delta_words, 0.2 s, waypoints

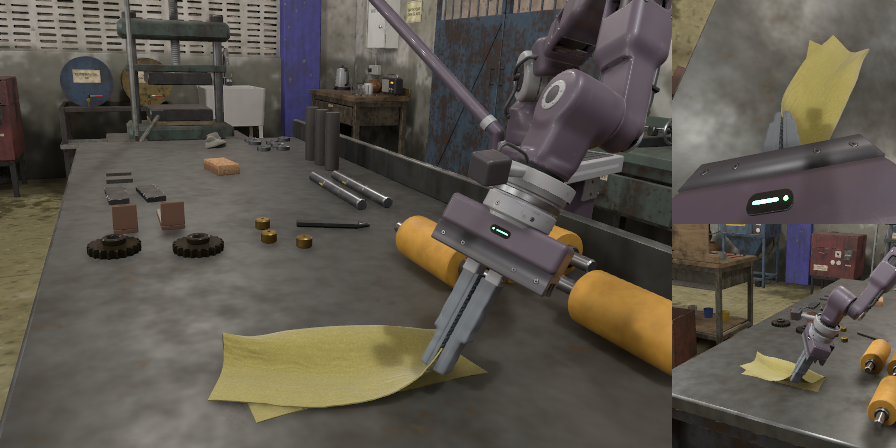R 105 265 462, -41 90 -13, -76 -26 60, 2. Camera 301, 1 29 96, 100 -2 0

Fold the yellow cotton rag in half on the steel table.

R right 8 down 3 away 11 tipaway 8 ccw 1 tipleft 6 open 3
